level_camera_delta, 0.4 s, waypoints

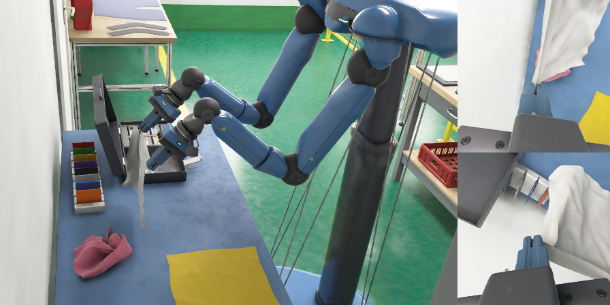R -206 818 1543, -65 74 -16, 65 44 -62, 2. L -155 817 1321, -66 74 -14, 72 67 17, 2. Base. Camera 1102, 4 50 87, 100 -8 0

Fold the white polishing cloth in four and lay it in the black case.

R529534509502500496501 L530534505501499496501 B500500500
